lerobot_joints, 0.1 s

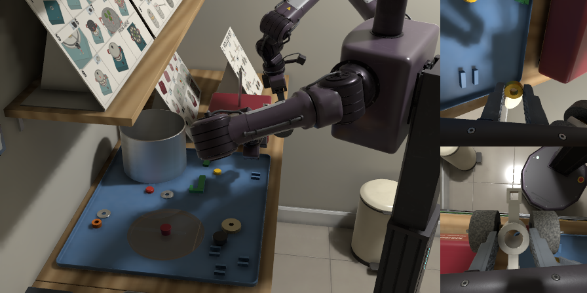R joints 123 23 -123 114 -71 31 141, 379 -128 213, -21 -15 -97, -53 85 -1, 41. L joints 76 49 -109 120 -23 -16 -13, 409 0 99, 25 -63 -73, 32 -66 68, 25. Torso joints 826. Base. Camera -269 1296 1008, 45 -72 -52, -85 -53 1
{"right_j1.pos": 122.8, "right_j2.pos": 23.0, "right_j3.pos": -123.3, "right_j4.pos": 113.8, "right_j5.pos": -71.3, "right_j6.pos": 31.2, "right_j7.pos": 140.7, "right_grip.pos": 37, "left_j1.pos": 75.9, "left_j2.pos": 49.4, "left_j3.pos": -109.0, "left_j4.pos": 120.1, "left_j5.pos": -23.1, "left_j6.pos": -16.0, "left_j7.pos": -13.4, "left_grip.pos": 22, "t1.pos": 826.3, "forward.pos": 0.0, "left.pos": 0.0, "turn_left.pos": 0.0}

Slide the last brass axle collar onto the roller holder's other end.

{"right_j1.pos": 121.1, "right_j2.pos": 19.8, "right_j3.pos": -122.1, "right_j4.pos": 110.4, "right_j5.pos": -70.4, "right_j6.pos": 32.4, "right_j7.pos": 142.9, "right_grip.pos": 29, "left_j1.pos": 74.8, "left_j2.pos": 56.1, "left_j3.pos": -113.2, "left_j4.pos": 123.3, "left_j5.pos": -12.6, "left_j6.pos": -12.5, "left_j7.pos": -37.3, "left_grip.pos": 0, "t1.pos": 826.4, "forward.pos": -0.1, "left.pos": 0.0, "turn_left.pos": 0.0}
